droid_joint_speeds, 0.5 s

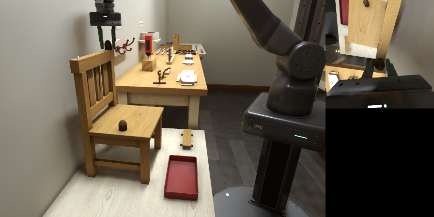R joints 63 55 34 0 91 75, 310 -642 439, 0 0 -100, 66 -75 0, 34. Torso joints 457. Base. Camera 942 35 531, -78 -51 -37, -55 83 1

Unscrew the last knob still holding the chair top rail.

[0.00, 0.00, 0.00, 0.00, 0.00, 0.63, 0.83, 0.000, 0.000, 0.000, 0.000]
